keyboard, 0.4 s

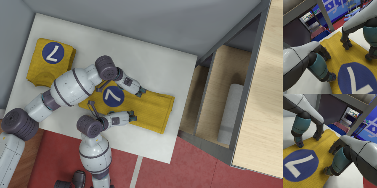R -94 1344 4, 5 99 14, 100 -5 0, 65, tips 21 15 154, 29 100 155, 6 100 155. L -52 1340 126, -1 100 -7, -93 1 36, 65, tips 21 -15 154, 30 -100 155, 6 -101 155. Base. Camera 2134, 0 100 8, 100 0 0

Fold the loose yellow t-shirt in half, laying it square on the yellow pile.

R> f3 w1 L> f4
